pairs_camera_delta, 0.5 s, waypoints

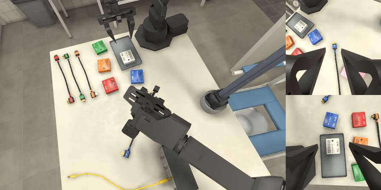R -86 -246 631, 17 73 67, -92 35 -15, 66. L 29 5 534, 14 -23 96, 84 54 1, 33. Camera 623, -1 -39 -92

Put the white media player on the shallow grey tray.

done
